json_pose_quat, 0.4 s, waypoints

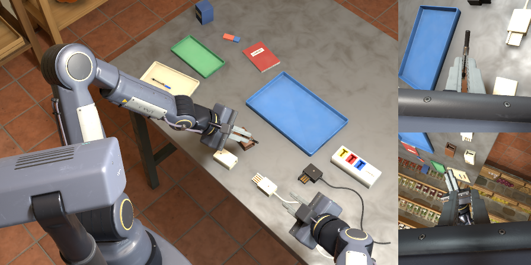R 427 -25 1017, 13 84 -53, -88 -15 -44, 17. L 496 218 931, 63 -36 -68, -77 -32 -55, 7. Camera -40 -346 2158, 31 45 -84, 79 -62 -4
{"right": {"position": [0.427, -0.025, 1.017], "rotation": [0.438, -0.730, 0.484, 0.203], "gripper": 0.017}, "left": {"position": [0.496, 0.218, 0.931], "rotation": [0.066, -0.713, 0.578, -0.391], "gripper": 0.007}}

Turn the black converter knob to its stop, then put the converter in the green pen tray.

{"right": {"position": [0.412, -0.052, 1.023], "rotation": [0.437, -0.728, 0.486, 0.205]}, "left": {"position": [0.531, 0.318, 0.921], "rotation": [0.074, -0.778, 0.548, -0.299], "gripper": 0.000}}
